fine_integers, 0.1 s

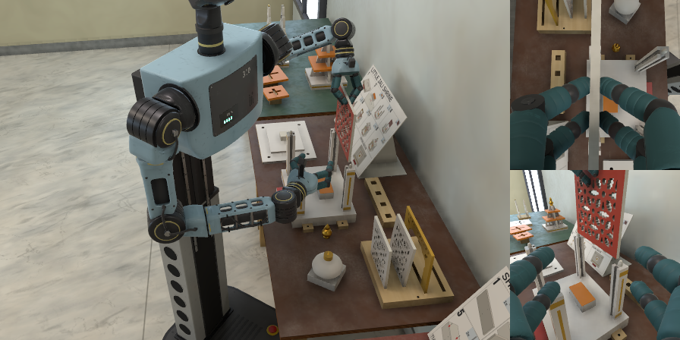R 253 186 294, -12 99 -9, 99 12 0, 70, tips 19 -43 131, 19 43 131, -19 43 131, -19 -43 131. L 221 445 375, 32 -39 -87, -77 -63 0, 1, tips 19 9 130, 19 -9 130, -19 -9 131, -19 9 131. Base. Camera 782 -868 1198, -46 64 -62, 83 56 -3
25299,18629,29373,-11795,-13305,-10875,7009,1890,-4325,13078,1857,4304,13083,-1857,4263,13093,-1857,-4270,13106,22106,44530,37497,25653,-12119,6866,144,1858,873,13017,1857,-892,13033,-1857,-891,13068,-1857,862,13051,0,0,0

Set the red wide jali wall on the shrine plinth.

25297,18638,29373,-11795,-13304,-10876,7013,1886,-4306,13051,1857,4327,13084,-1857,4339,13067,-1857,-4301,13105,22057,44512,37232,25707,-12099,6933,0,1859,-1001,12044,1857,2153,10965,-1857,2303,10869,-1857,-2217,10964,-3,-18,-5
